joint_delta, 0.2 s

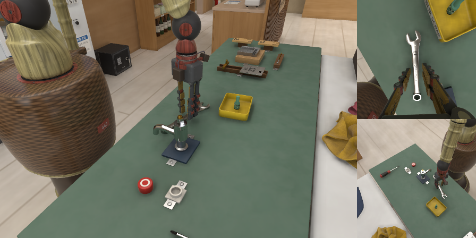R joints -16 13 43 102 -1 22 131, 467 126 855, 0 -1 -100, 91 -41 0, 36. Torso joints 260. Camera 695 -522 1302, -31 76 -58, 94 35 -4

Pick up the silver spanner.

R501508508497505482498472
